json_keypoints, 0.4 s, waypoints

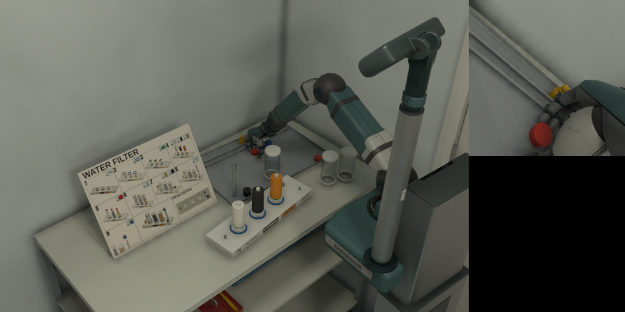R 735 -21 19, -1 0 -100, 100 -5 -1, 40, tips 15 19 124, 24 74 125, 6 75 125. Base. Camera -696 1084 1378, 65 -46 -61, -58 -81 -1
{"arm": {"points": [736.2, -20.8, 139.1, 705.5, -19.1, 19.3, 765.5, -22.3, 19.0], "thumb": [15.4, 19.3, 124.1], "index": [24.2, 74.0, 125.2], "middle": [6.5, 74.7, 125.1]}, "base": [0.0, 0.0, 0.000]}

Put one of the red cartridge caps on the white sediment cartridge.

{"arm": {"points": [742.1, -21.6, 139.1, 711.1, -19.9, 19.3, 771.5, -23.2, 18.9], "thumb": [15.6, 19.2, 124.1], "index": [24.3, 73.9, 125.3]}}
